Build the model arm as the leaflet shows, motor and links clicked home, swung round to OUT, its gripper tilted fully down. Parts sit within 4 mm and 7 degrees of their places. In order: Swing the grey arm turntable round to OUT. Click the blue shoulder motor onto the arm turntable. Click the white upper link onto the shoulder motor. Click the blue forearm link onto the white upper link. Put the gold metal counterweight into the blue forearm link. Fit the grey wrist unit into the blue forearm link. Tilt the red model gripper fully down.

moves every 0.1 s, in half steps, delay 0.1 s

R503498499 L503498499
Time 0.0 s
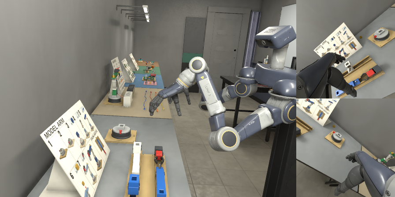C514 R556592595500600500400500502096t515488623i521606624m504606625r487607622l472604602e608601635 L527576488500600500600500498096t515512623i521394624m504394625r487393622l472396602e581589455

R503496499 L503496499
R503486499e500488500 L503486499e500488500
R502474501e500476500 L503474499e500476500
R502464501e500466500 L503462499e500466500
R503454499e496458500 L503454499e497458501
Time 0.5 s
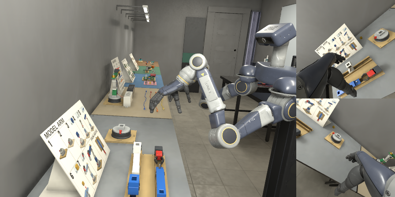C514 R556587595500600500400500502096t515488623i521606624m504606625r487607622l472604602e608597636 L527571488500600500600500498096t515512623i521394624m504394625r487393622l472396602e581584455

R503450499e494454499 L502452501e497454501
R503454499e496456500 L502454501e497456501
R503460499e500462500 L503460499e500462500
R503462499e501462498 L503462499e502464501
R503460499e501460498 L503460499e500462500
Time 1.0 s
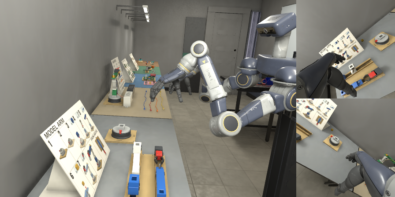C514 R556575595500600500400500502096t515488623i521606624m504606625r487607622l472604602e607585636 L527559488500600500600500498096t515512623i521394624m504394625r487393622l472396602e580572455

R503458499e500458500 L503458499e500458500
R502456501e498458499 L503456499e500458500
R502460501e501462498 L503460499e500462500
R503460499e500462500 L503460499e500462500
R503460499e500460500 L503460499e500462500
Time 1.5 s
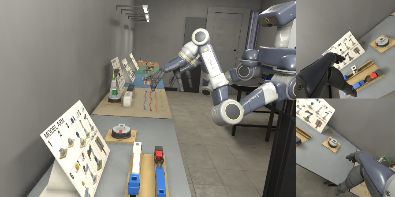C514 R556564595500600500400500502096t515488623i521606624m504606625r487607622l472604602e607574636 L527547488500600500600500498096t515512623i521394624m504394625r487393622l472396602e580561455

R503460499e500460500 L503460499e500462500
R503460499e500462500 L503460499e500462500
R503460499e501462498 L502460501e500462500
R503458499e498460499 L502458501e499460502
R503460499e500462500 L503462499e500462500
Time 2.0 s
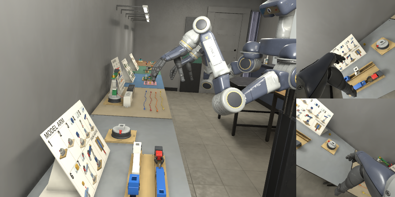C514 R556553595500600500400500502096t515488623i521606624m504606625r487607622l472604602e607563636 L527536488500600500600500498096t515512623i521394624m504394625r487393622l472396602e580550455

R503468499e505468498 L503468499e503468499
R501480498e510478498 L503478499e504478500
R503490499
hold
R502498501
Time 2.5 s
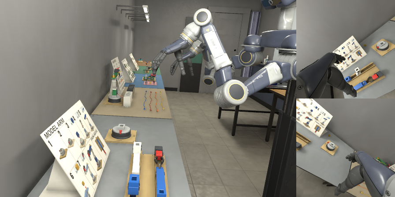C514 R556549595500600500400500502096t515488623i521606624m504606625r487607622l472604602e608558635 L527532488500600500600500498096t515512623i521394624m504394625r487393622l472396602e581545455

hold
hold
R503498499
B505503502
B514509505
B524515508
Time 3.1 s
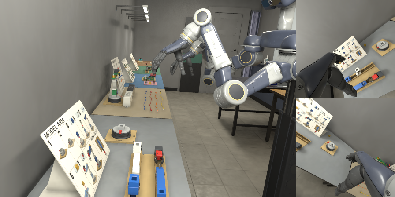C514 R555548594500600500400500502096t515488623i521606624m504606625r487607622l472604602e605558633 L526531487500600500600500498096t515512623i521394624m504394625r487393622l472396602e579545453

B532520511
B539525513
B545528515
B548531517
B550532517
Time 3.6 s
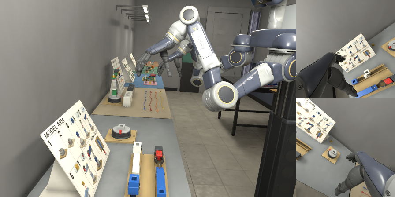C514 R530549576500600500400500497096t515488623i521606624m504606625r487607622l472604602e578558616 L507532467500600500600500503096t515512623i521394624m504394625r487393622l472396602e561545435

B550531517
B547530516
B543528515
B538524513
B530519511
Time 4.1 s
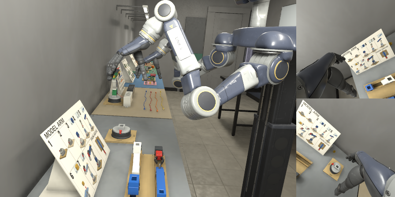C514 R505549553500600500400500492096t515488623i521606624m504606625r487607622l472604602e553558599 L487532443500600500600500508096t515512623i521394624m504394625r487393622l472396602e545545417

B521513507
B512507504
hold
hold
hold
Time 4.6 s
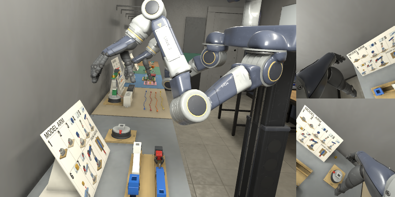C514 R494549543500600500401500489096t515488623i521606624m504606625r487607622l472604602e541558590 L480532433500600500599500511096t515512623i521394624m504394625r487393622l472396602e538545408

hold
hold
hold
hold
hold
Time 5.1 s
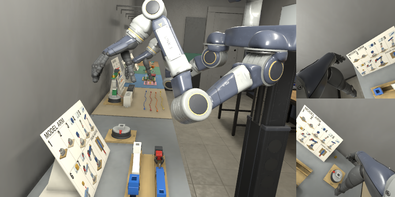C514 R494549543500600500401500489096t515488623i521606624m504606625r487607622l472604602e541558590 L479532433500600500599500511096t515512623i521394624m504394625r487393622l472396602e538545408

hold
hold
hold
Ri501500500r500494501l500499500
Ri502500500m501500500r500467498l502482507
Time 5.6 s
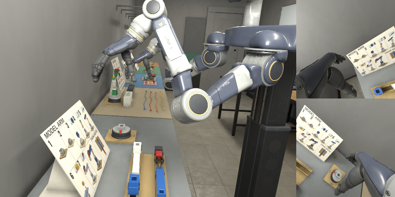C514 R495549543500600500401500489096t515488623i521606624m504606625r487607622l472604602e541558590 L480532433500600500599500511096t515512623i521394624m504394625r487393622l472396602e538545408

Rm502500500r502438474l505451500
Ri502500500m502500500r502445453l507438474
Rr503470452l505457455
Rl503485459
Rl500499480
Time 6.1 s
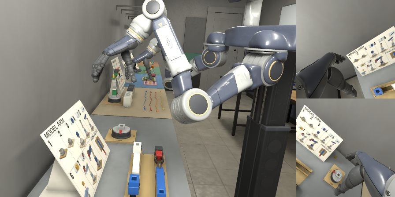C514 R495549543500600500401500489096t515488623i524605624m506606625r490540574l478538572e541558590 L480532433500600500599500511096t515512623i521394624m504394625r487393622l472396602e538545408

Rl501500494
R499508502t500507501i500490501m500492500r500501496l500500498
R494528508t500512501i500485501m500488500e526512516
R488552517500502500500t500512501i500487500m500488500e549514534
R483570525500504500500t500513500i500489500m500488500e562522533
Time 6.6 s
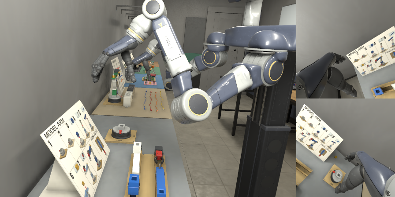C514 R493553544500600500401500489083t515497624i524593626m506597625r490540567l478539560e547560594 L480532433500600500599500511096t515512623i521394624m504394625r487393622l472396602e538545408

R479584528t500511500i500495500m500488500e566542513
R478592530499504502500t500506500i500495500m500495500e566554494
R477594529t500501500i499500500
R475594528502504501500t500506500i500496500m500498500r500500499l501500499
R477594529502504501500t500502500i500499500r501500500l501500500e551552463
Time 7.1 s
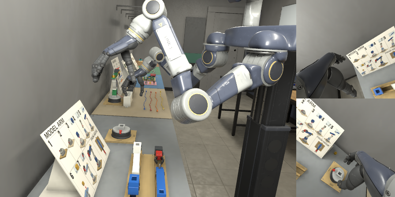C514 R486577552500600500400500493063t515508624i523585625m506587625r490540566l478539560e564573593 L480532433500600500599500511096t515512623i521394624m504394625r487393622l472396602e538545408

R476594531499504502500t500506500i500496500m500497500r500500499l501500499e547546461
R475594533499504502500t500499500i500501500r500499500l500500501e541534470
R475594533502504501500i500501500l500500501e530524476
R473594532502504501500i500501500l500500501e523520477
R472594534499506502500e514514482
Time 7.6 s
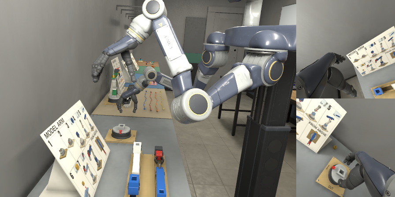C514 R479604561501600500400501496058t515511624i524584625m506583625r490540566l479539560e574582585 L480532433500600500599500511096t515512623i521394624m504394625r487393622l472396602e538545408

R475586533r500501500l500500499
R479570528501504503500
R482552521
R490534513500502500500
R494520508500502500500
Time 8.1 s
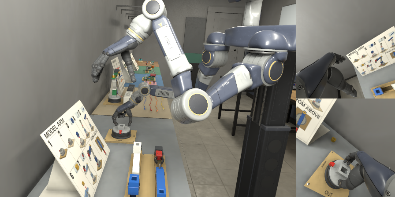C514 R472624568500600500400500500058t515510624i524584625m506583625r490540566l478539559e575583583 L480532433500600500599500511096t515512623i521394624m504394625r487393622l472396602e538545408

hold
hold
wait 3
R503498499
R503496499
hold
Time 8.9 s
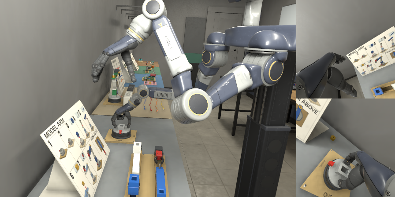C514 R472625569500600500400500500058t515510624i524584625m506583625r490540566l478539559e575583582 L480532433500600500599500511096t515512623i521394624m504394625r487393622l472396602e538545408

R503498499
hold
Rt500503500i500497500m500497500
Rt500505500i500495500m500495500
Rt500505500i500495500m500495500
Rt500504500i500495500m500495500
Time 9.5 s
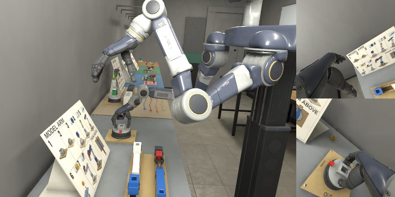C514 R472625568500600500400500500050t515514624i524579625m506579625r490540566l478539559e575583582 L480532433500600500599500511096t515512623i521394624m504394625r487393622l472396602e538545408

Rt500504500i500495500m500495500
Rt500504500i500495500m500495500
Rt500504500i500495500m500495500
Rt500504500i500495500m500495500
Rt500504500i500495500m500499500
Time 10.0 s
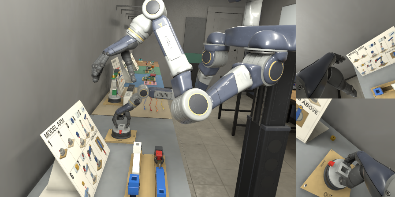C514 R472625568500600500400500500038t515520624i524573626m506573626r490540566l478539559e575583582 L480532433500600500599500511096t515512623i521394624m504394625r487393622l472396602e538545408

Rt500504500i500500499
Rt500504500i500501500
Rt500505500
Rt500503499i500498500m500497499
Rt501513497i499492499m500492498r500500498l501501499
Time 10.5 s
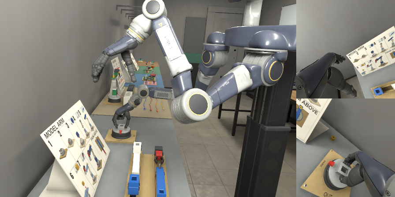C514 R472625568500600500400500500034t515524624i524573626m506573626r490540566l478539559e575583582 L480532433500600500599500511096t515512623i521394624m504394625r487393622l472396602e538545408

Rt502522493i499487497m500487496r500500497l501500497
Rt502527491i498485496m500485495l501500497
Rr500500497l501500497
R502498501500498500500t502527491i498486496m499485495r500500497
R500500500500494500500l500500498
R500500500499488502500r500500497l500500498
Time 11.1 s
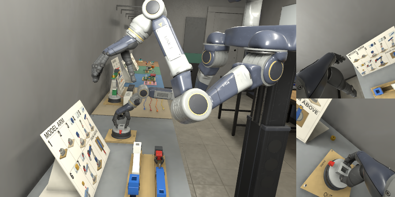C514 R472625568500600500400500499031t515525624i523571625m506571625r490540561l479539555e574583583 L480532433500600500599500511096t515512623i521394624m504394625r487393622l472396602e538545408

R502500501499484502500
R502500501500474500500r500501497l500501498
R502500501500464500500
R503500499500454500500
R503500499500448500500r500501498l500501499e478468536
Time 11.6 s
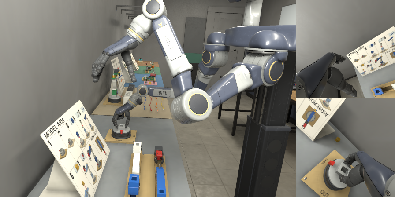C514 R472625569500600500403500475031t517525624i523571625m505570625r490541558l479540552e573579588 L480532433500600500599500511096t515512623i521394624m504394625r487393622l472396602e538545408

R503500499500444500500
R503500499499442502500
R501500498499440502500t499527491r499501499l500501499
R501500498500438500500
R503500499500438500500
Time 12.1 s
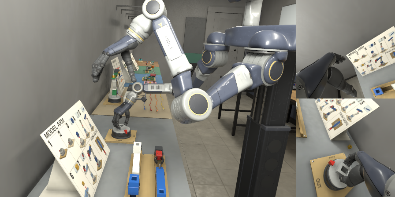C514 R472625569500600500430500429031t517525624i523571625m505570625r490542556l478542551e563571594 L480532433500600500599500511096t515512623i521394624m504394625r487393622l472396602e538545408

R503500499500440500500
R503500499500442500500
R503500499500444500500
R503500499500450500500
R503500499499456502500
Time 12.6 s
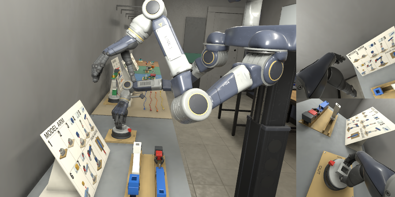C514 R472625569500600500477500403031t516525624i523571625m505570625r490542556l478542551e548563592 L480532433500600500599500511096t515512623i521394624m504394625r487393622l472396602e538545408

R503500499499464502500
R501500498500472500500
R501500498500480500500
R503500499500486500500
R503500499500492500500t498527491i500486497m500487496r500501500
